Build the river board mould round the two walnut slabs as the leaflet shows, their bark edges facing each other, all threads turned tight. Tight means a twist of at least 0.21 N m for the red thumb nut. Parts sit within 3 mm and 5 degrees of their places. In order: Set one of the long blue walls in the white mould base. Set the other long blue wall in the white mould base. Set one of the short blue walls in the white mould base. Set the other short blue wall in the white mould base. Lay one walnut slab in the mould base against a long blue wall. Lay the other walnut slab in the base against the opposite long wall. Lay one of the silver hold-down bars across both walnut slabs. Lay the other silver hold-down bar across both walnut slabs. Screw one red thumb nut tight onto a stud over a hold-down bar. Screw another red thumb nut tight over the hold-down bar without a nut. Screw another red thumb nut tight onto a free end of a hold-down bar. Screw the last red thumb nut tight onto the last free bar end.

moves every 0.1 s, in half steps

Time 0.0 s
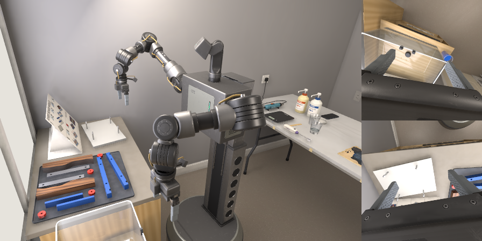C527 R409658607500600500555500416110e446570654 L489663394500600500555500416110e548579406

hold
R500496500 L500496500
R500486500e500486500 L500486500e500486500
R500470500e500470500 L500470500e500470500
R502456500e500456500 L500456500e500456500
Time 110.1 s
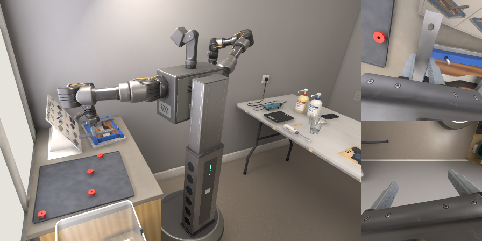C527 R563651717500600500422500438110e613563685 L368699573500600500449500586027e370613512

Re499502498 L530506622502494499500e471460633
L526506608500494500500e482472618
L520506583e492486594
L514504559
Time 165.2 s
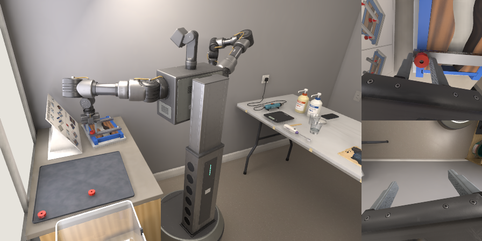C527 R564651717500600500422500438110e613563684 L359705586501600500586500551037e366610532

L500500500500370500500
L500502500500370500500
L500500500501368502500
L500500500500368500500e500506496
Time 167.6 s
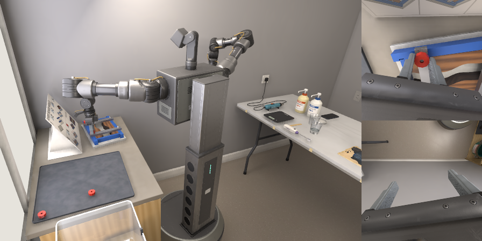C527 R564651717500600500422500438110e613563684 L359706586500600500491500600031e366610532

L498500501500622500500
L498500501500622500500
L498500501500620500500
L498500501500620500500
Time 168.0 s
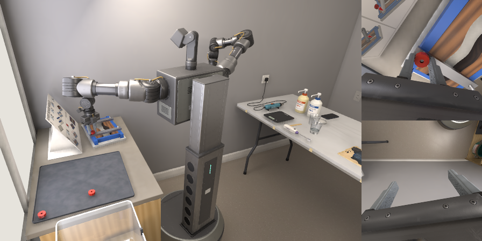C527 R564651717500600500422500438110e613563684 L359706586501600500567499574031e366609532

L499500503500620500500
L499500503500620500500
L499500503501622502500
L499500503501620502500e500486506
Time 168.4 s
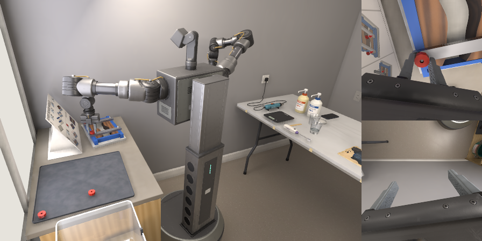C527 R564651717500600500422500438110e613563684 L359706586501600500600499502031e366608533

L501500502501620502500
L501500502501622502500
L501500502500622500500
L501500502500622500500e500512500
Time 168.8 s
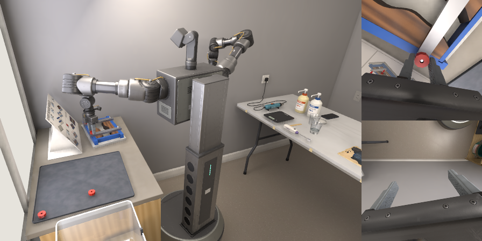C527 R563651717500600500422500438110e613563684 L359706586500600500570500428031e366606534

L501500502500614500500
L501500502500576500500
hold
hold
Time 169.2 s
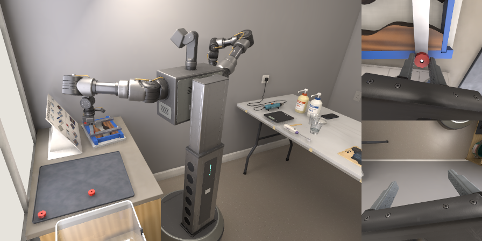C527 R564651717500600500422500438110e613563684 L359706586500600499533500406031e366607534

L503500501500500500500
hold
L503500501500498500510
L503500501500494500506
L503500501500466500500
L500500500500422500500
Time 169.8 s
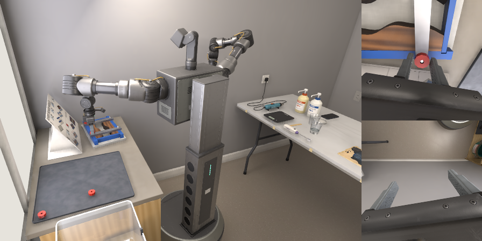C527 R564651717500600500422500438110e613563684 L359706586500600499539499408037e366607534

L500500500500386500500
L500500500500372500500e499510492
L499500498500368500500
L500498500501368502500
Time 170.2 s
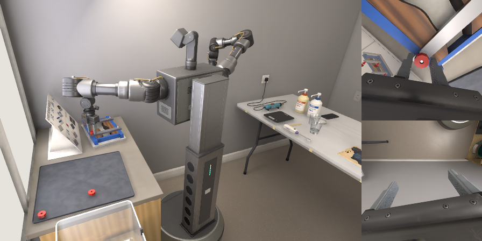C527 R564651717500600500422500438110e613563684 L359706586500600500594499465037e366610533

L500500500500368500500e500508496
L500500500500368500500
L500500500500370500500
L500500500500368500500
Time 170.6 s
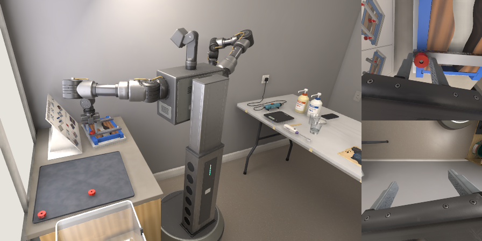C527 R564651717500600500422500438110e613563684 L359706586500600500586500551037e366612532

L500500500500368500500e500508496
L500500500500370500500
L500500500500370500500
L500500500500370500500e499506498
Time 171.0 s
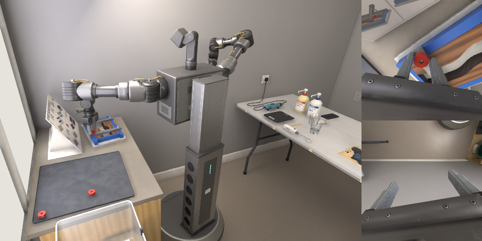C527 R564651717500600500422500438110e613563684 L359706586500600500515499599037e366614531

L499500498500368500500
L500500500500370500500
L500500500500368500500
L500500500500370500500e498506501
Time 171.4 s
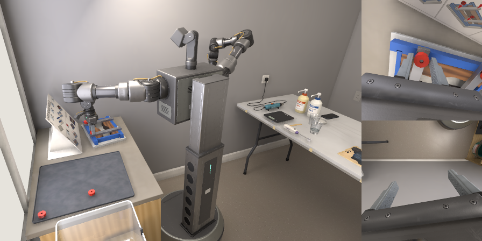C527 R564651717500600500422500438110e613563685 L359706586500600501433500574037e366615530

L500500500500370500500e499494503
L502500499499370498500
L500498500500368500488e499496503
L500500500500368500500
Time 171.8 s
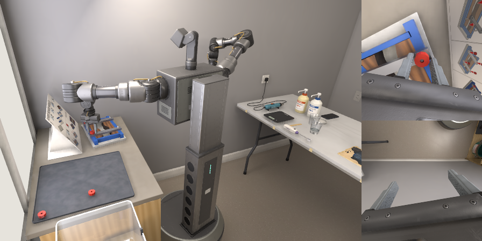C527 R564651717500600500422500438110e613563684 L359706586500600500400500494034e366615530

L500500500500396500500
L500500500500444500500
hold
L500500500500498500493
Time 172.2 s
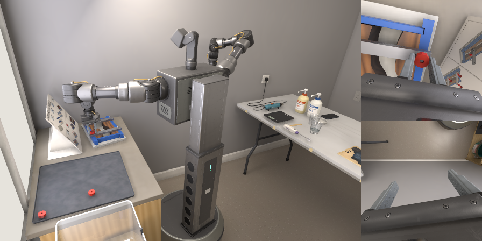C527 R564651717500600500422500438110e613563684 L359706586500600500414500449030e366616530

hold
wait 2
L500500500500546500500
L500500500500594500500e499490503
L500500500500622500500
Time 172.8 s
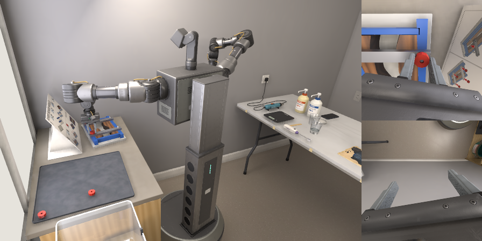C527 R564651717500600500422500438110e613563684 L359706586500600500403500476030e366615530

L500500500500624500500
L500500500500624500500
L500500500500624500500e499486503
L500500500500624500500
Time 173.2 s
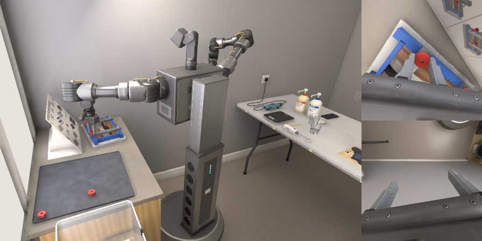C527 R564651717500600500422500438110e613563684 L359706586500600500417500556030e366613531

R500500500 L500500500500626500500
L500500500500624500500
L500500500500624500500
L500500500500608500500
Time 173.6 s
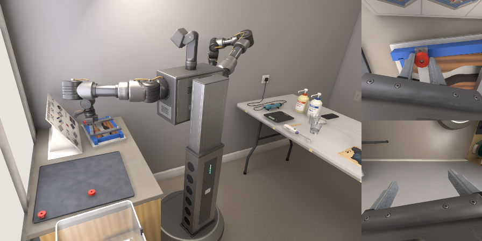C527 R564651717500600500422500438110e613563684 L359706586500600501486500599030e366612531

L498500501500594500500e500490506
L498500501500586500500
L498500501500584500500
L498500501500582500500
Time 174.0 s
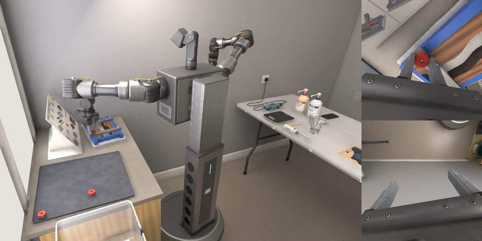C527 R564651717500600500422500438110e613563684 L359706586501600500546499589030e366611532

L499500503500580500500
L501500502501582502500e500488506
L502500499500582500500
L502500499500584500500
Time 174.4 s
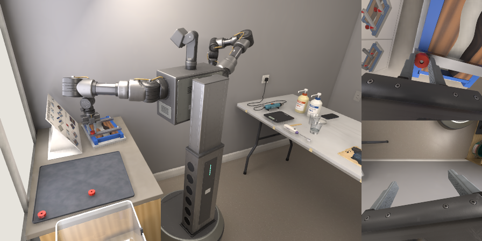C527 R563651717500600500422500438110e613563684 L359706586500600500586500552029e366609533

L502500499500580500500
L500500500500494500500
hold
hold
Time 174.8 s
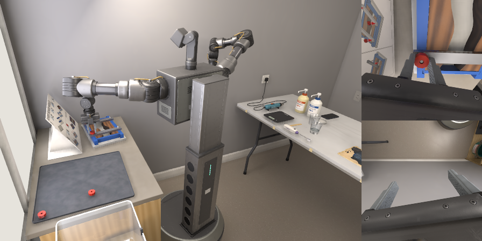C527 R564651717500600500422500438110e613563684 L359706586500600500592500540029e366609533

hold
hold
L500500500500496500513
hold
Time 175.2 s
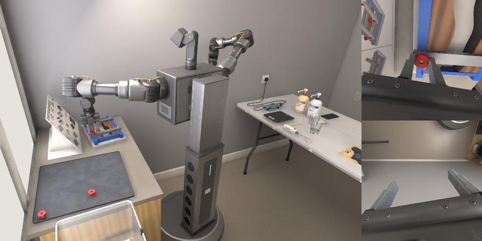C527 R564651717500600500422500438110e613563684 L359706586500600500591500541034e366609533

hold
hold
L500498500
L499482498
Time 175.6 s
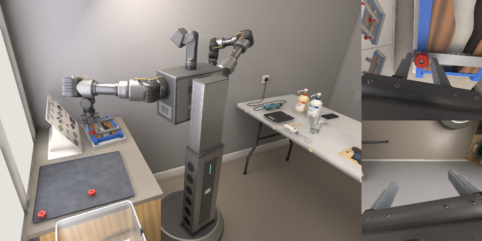C527 R564651717500600500422500438110e613563684 L359706586500600500591500542042e366609533

L501460497
L504450490500498500503
L508458477500494500500
L514478455500488500500e508488451
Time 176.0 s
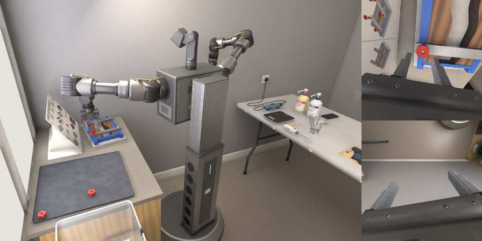C527 R564651717500600500422500438110e613563684 L360697583500600500590500544045e366606529

L521494431500480500500
L531506403500472500500
L537510381500468500500
L540512368500464500500
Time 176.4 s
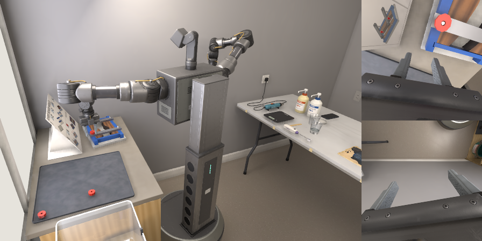C527 R563651717500600500422500438110e613563684 L366698564500600500580500561045e370608511

L540512364499462498500
L543512365499462498500
L544514367500462500500
L546516366500462500500e596530377
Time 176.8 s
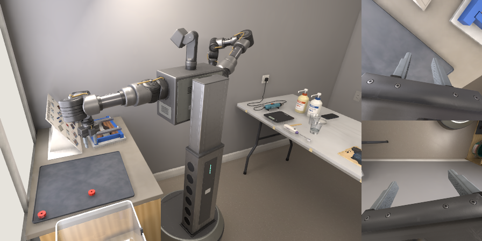C527 R563651717500600500422500438110e613563684 L374701537500600501561499579045e384616484

L543514365500462500500e604504387
L542514363497464499500e607474399
Re500498500 L542514363497464499500e609448413
L540516364498462501500e610444426
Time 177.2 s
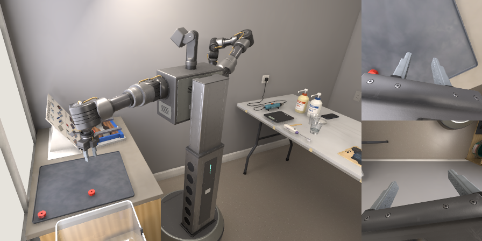C527 R564651717500600500422500438110e613563685 L383704510501600500539500592045e405613463

L540516364500462500500e617464433
L541518366500462500500
L542522367500462500500
L540522373500464500500e603498466
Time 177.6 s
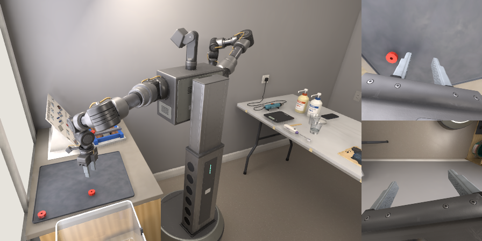C527 R564651717500600500422500438110e613563684 L391708484500600500514500599045e428607451

L537522382500468500500
L529516408500474500500
L520512435498482501500
L511508465498490501500
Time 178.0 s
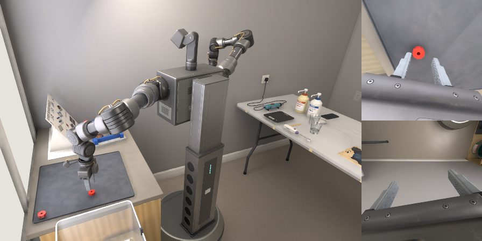C527 R564651717500600500422500438110e613563684 L396711467500600500498500600045e442607448

L505504485
hold
hold
L500514500
L500528500500498500500
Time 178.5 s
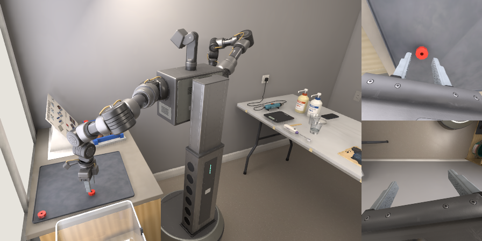C527 R564651717500600500422500438110e613563684 L396712466500600500497500600045e443608447

L501536502
L501532502
L500530500
L500524500500500500460
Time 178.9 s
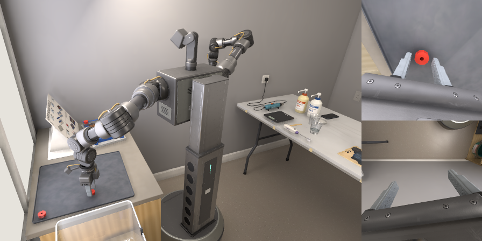C527 R563651717500600500422500438110e613563684 L397718466500600500496500600045e441612447

L500516500500500500460
L500506500500500500460
L500502500500500500460
L500500500500500500470
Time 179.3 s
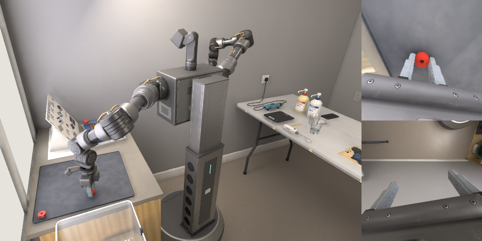C527 R564651717500600500422500438110e613563684 L397720466500600500496500600029e441613448

hold
hold
Le488480503
Le471460508
Le460448513
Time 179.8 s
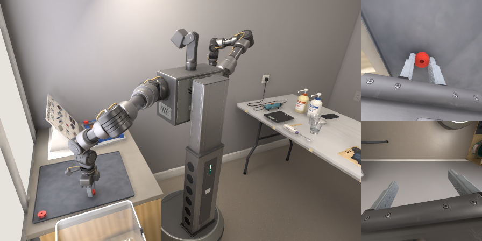C527 R564651717500600500422500438110e613563684 L397720466500600500496500600029e438609448

Le457448516
Le456452519
Le451454523
Le450456525
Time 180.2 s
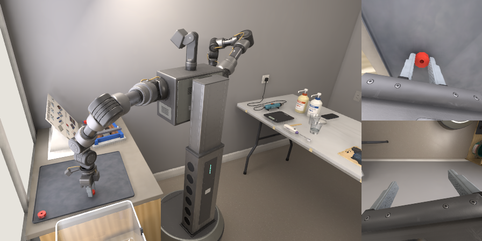C527 R564651717500600500422500438110e613564684 L396720466500600500496500600029e429600452

Le451460527
Le453466526
Le451470529
Le449472532
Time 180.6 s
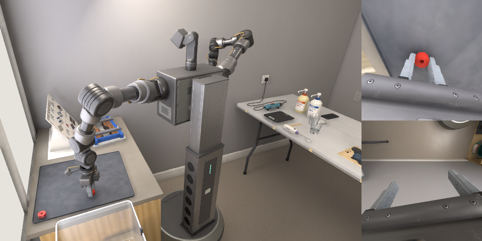C527 R564651717500600500422500438110e613563684 L397720466500600500496500600029e419593457

Le449476534
Le453482533
Le455486532
Le454488535
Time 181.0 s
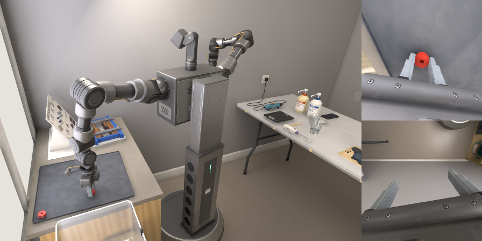C527 R564651717500600500422500438110e613564684 L397720466500600500496500600029e410589464

Le456494534
Le456494536
Le458498535
L500488500e469488530
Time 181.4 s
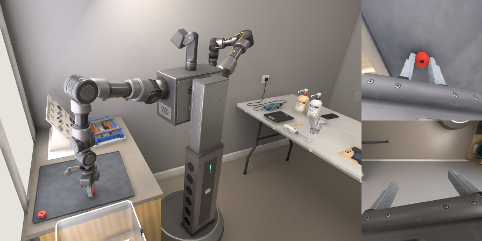C527 R564651717500600500422500438110e613564684 L397720466500600500496500600029e401588471

L500466500e496468517
L499442503
L497428508
L489428515
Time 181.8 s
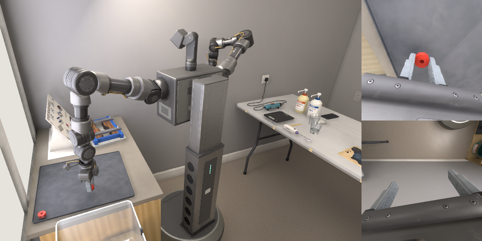C527 R563651717500600500422500438110e613564684 L396711467500600500496500600029e403579474

L477446527
L463464546
L449470569
L436468590
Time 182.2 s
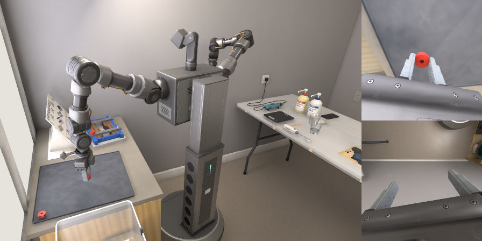C527 R564651717500600500422500438110e613564684 L390702475500600500496500600029e404571478

L430464607
L432466617
L438470626500498500500
L443478628
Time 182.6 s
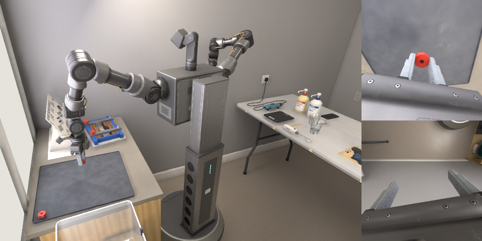C527 R564651717500600500422500438110e613564684 L377695497500600499496501600029e399568484

L449486632
L458492637503500501500
L468494641
L478494639
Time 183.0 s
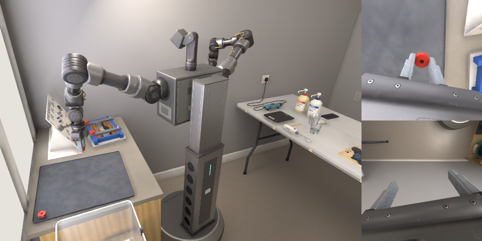C527 R563651717500600500422500438110e613564684 L368693523500600500495500600029e389575491

L490494641e441550555
L498494640501498502500e441534577
L509494640e446506605
L518494642e455486630
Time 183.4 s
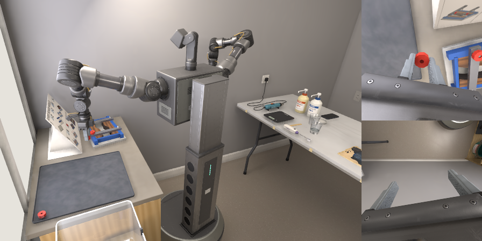C527 R563651717500600500422500438110e613563684 L368693550499600499494501600029e378581506

L532496643502500499500e465476645
L542500641e478476648
L551508637e485494645
L558514634e492504642
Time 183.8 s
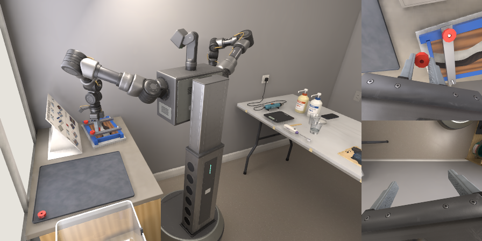C527 R564651717500600500422500438110e613564684 L375693577500600499493501600029e373578535

L564520627e501510643
L569524618502498499500
L569526608e511528619
L562524591e512534595
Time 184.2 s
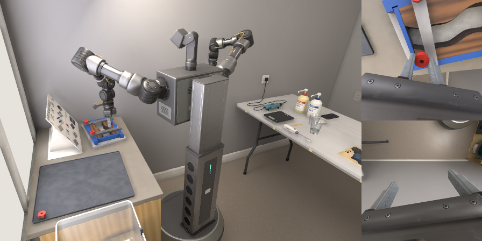C527 R564651717500600500422500438110e613563684 L388698600500600499492501600029e374581563

L548518567e506536560
L530512541504500498500e503528533
Le497518508
L504500505
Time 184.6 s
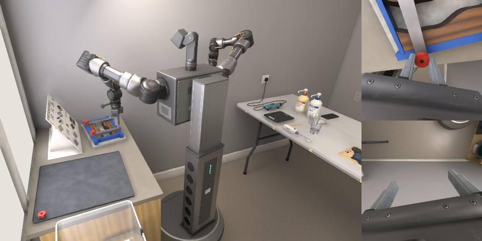C527 R564651717500600500422500438110e613563684 L395700610500600500492500600029e374587571

hold
hold
hold
hold
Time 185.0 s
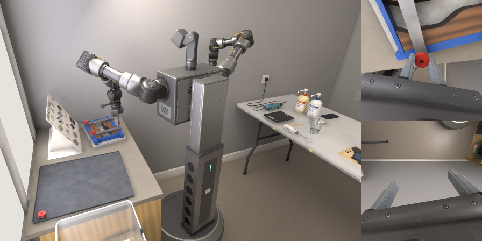C527 R564651717500600500422500438110e613563684 L395700610501600501492499600029e374587571

hold
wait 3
L500500500501544502504
L500500500501590502500e500502500
L500500500501616502500
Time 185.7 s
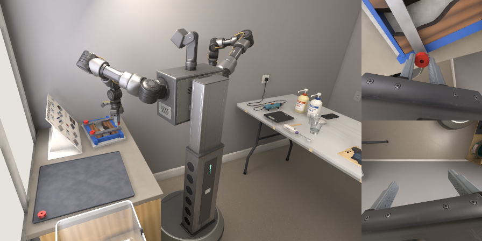C527 R564651717500600500422500438110e613563684 L395700610500600501520499598029e374586571

L500500500500618500500e499502498
L498500501500618500500e500500500
L500500500500618500500e500502500
L500500500501618502500e500500500
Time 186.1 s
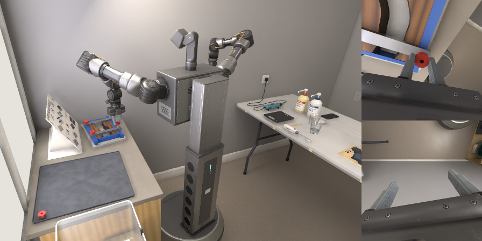C527 R564651717500600500422500438110e613563684 L395700610500600501584499555029e374587571

L502500499501618502500
L500500500500618500500e500500500
L500500500500618500500
L500500500500618500500e496504495
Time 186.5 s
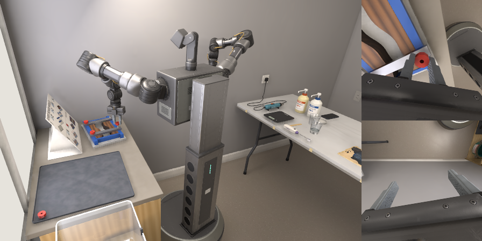C527 R564651717500600500422500438110e613564684 L395701610500600501598500478029e375586571

L500500500501618502500
L500500500500618500500e499500498
L500500500500620500500e499502498
L500500500500618500500
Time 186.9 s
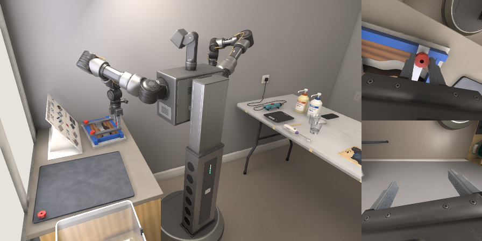C527 R564651717500600500422500438110e613564684 L395701610501600501552500414029e375587571

L500500500500616500500e500498500
L500500500500618500500e500500500
L500500500500612500510e497504497
L500500500500572500508
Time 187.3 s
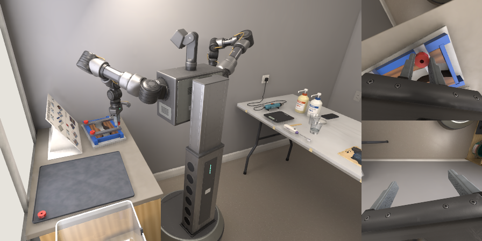C527 R564651717500600500422500438110e613563684 L395701610501600500476500403029e374587571

L499500498500520500500
L500500500500456500500
L500500500500408500500
L502500499500382500500e499500498
